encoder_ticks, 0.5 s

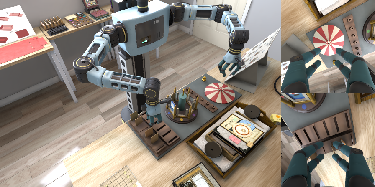R joints 87 55 -96 100 -93 82 -118, 486 -252 136, 0 1 -100, 96 -29 0, 23, tips 19 -19 131, 19 20 131, -19 19 131, -19 -19 131. L joints 85 56 -84 98 -93 92 -72, 495 269 188, 0 0 -100, -40 -92 0, 36, tips 19 26 131, 19 -26 131, -19 -26 131, -19 26 131. Torso joints 686. Base. Camera 932 -556 870, -62 34 -71, 54 84 -7
3039,2676,956,3181,991,2977,701,23,19,-19,131,19,20,131,-19,19,131,-19,-19,131,3014,2689,1089,3161,992,3090,1228,36,19,26,131,19,-26,131,-19,-26,131,-19,26,131,686,0,0,2048

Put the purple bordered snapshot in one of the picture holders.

3013,2699,948,3124,983,2950,402,23,19,-20,131,19,19,131,-19,19,131,-19,-19,130,3014,2689,1089,3161,992,3090,1228,36,19,26,131,19,-26,131,-19,-27,131,-19,26,131,686,0,0,2048
